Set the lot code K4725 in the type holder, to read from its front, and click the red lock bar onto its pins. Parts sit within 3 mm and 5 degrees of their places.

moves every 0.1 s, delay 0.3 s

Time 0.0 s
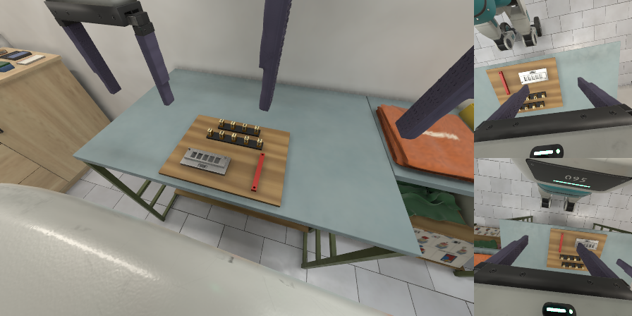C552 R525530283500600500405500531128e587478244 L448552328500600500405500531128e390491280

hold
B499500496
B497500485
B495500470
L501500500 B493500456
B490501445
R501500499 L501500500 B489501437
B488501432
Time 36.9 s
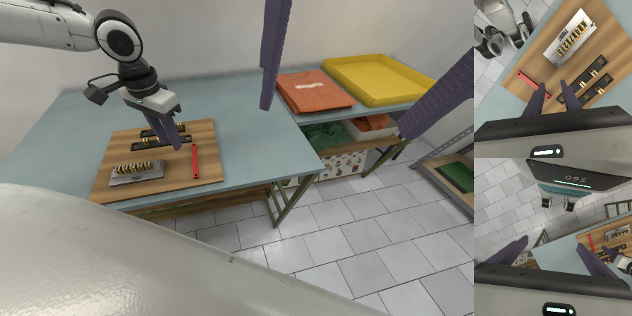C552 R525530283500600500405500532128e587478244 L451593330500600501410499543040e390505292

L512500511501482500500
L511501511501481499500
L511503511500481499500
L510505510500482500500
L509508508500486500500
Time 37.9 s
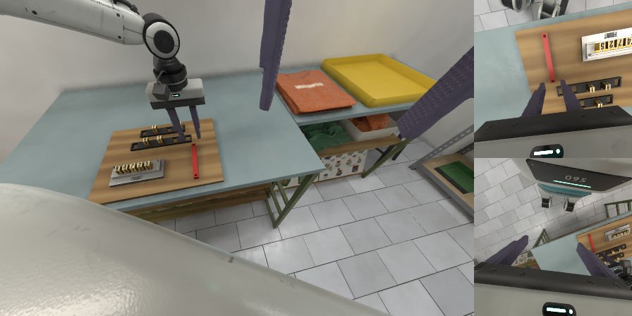C552 R525530283500600500405500531128e587478244 L463596341499600500402499480040e406499302

L499508501500499499500
L499516501500498499500
L499519501
L500517500
L500512500
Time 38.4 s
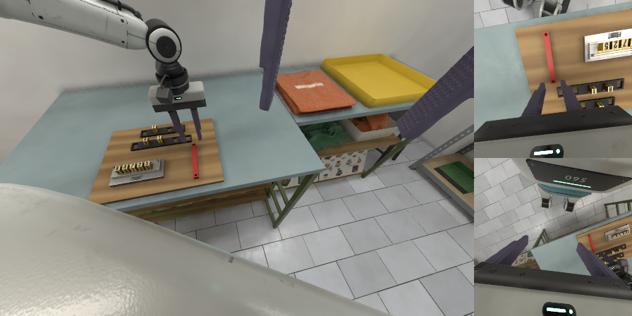C552 R525530283500600500405500531128e587478244 L463600341500600500402500478040e407500304

L500507500
L500503500
L500501500
hold
hold
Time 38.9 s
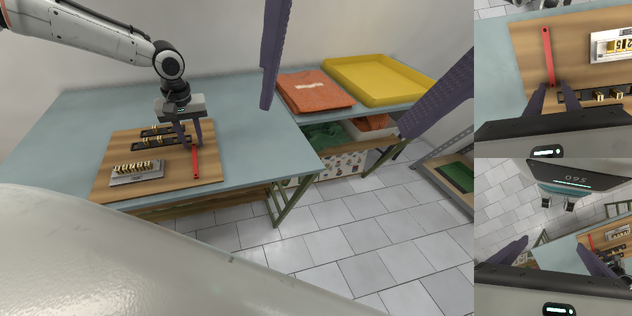C552 R525530283500600500405500531128e587478244 L463607341500600500403500477040e408502305

L500500500500500500460
hold
hold
hold
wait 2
L500495500
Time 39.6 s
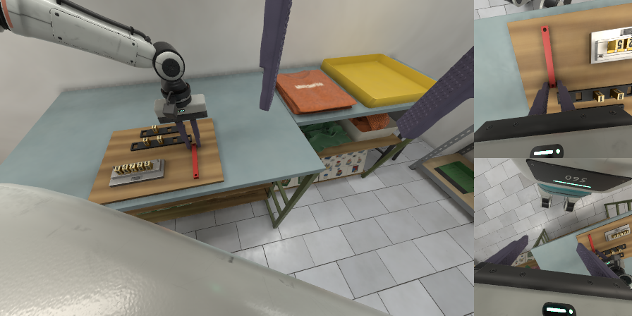C552 R525530283500600500405500531128e587478244 L462607341500600500403500477015e408502305

L500488500
L500482500500502500500
L500479500500504500500
L500480500500509500500
L499484499500514501500
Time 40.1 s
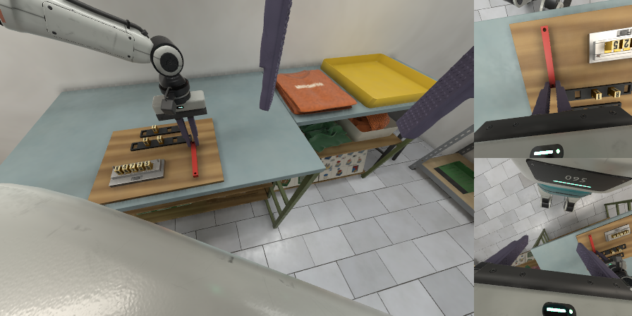C552 R525530283500600500405500531128e587478244 L462602341500600500402500479014e407501304

L497488497500517501500
L494491495500518500500
L491494493500519500500
L491496492500519500500
L490498492499518500500
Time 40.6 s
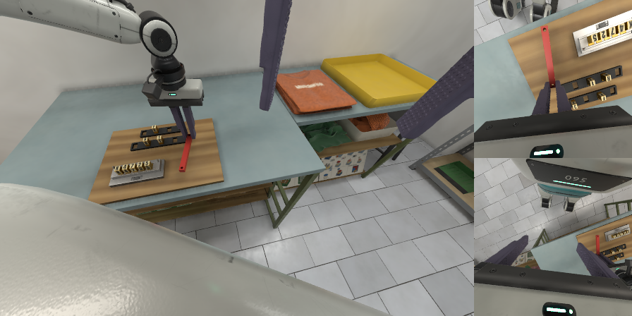C552 R525530283500600500405500531128e587478244 L461594340500600501400500505014e403499300

L490499492499518500500
L490500491500518501500
L490500491500518501500
L490500492500518500500
L490500491500518500500
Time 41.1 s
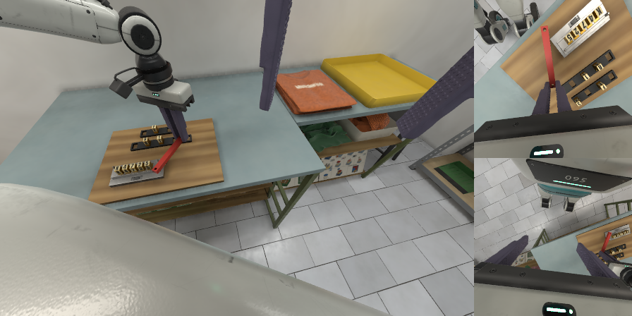C552 R525530283500600500405500531128e587478244 L456593335500600500408500539014e396502297

L490500492500518500500
L490500492499518501500
L490500491499518501500e486512493
L490500491500518500500e485513491
L489500492500518500500
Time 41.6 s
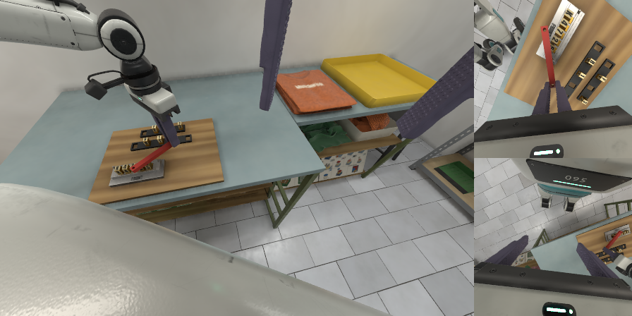C552 R525530283500600500405500531128e587478244 L450593331500600500427500569014e389506292

L490500492500518501500
L490500491500518501500
L490500491500518500500
L490501491499517500500
L490502491499516500500
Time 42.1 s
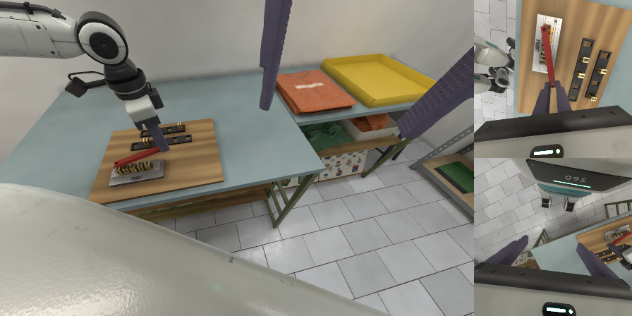C552 R525530283500600500405500531128e587478244 L445593326500600501456499590014e381512287

L492505492500512500500
L495509494
L498509497500501501500
L500505499
hold
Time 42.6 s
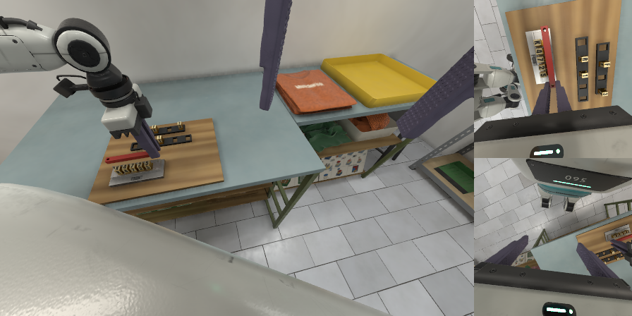C552 R525530283500600500405500531128e587478244 L440595322501600500478500598014e376519283

hold
L500502499
L499504498500499500500
L499506499
L500506500
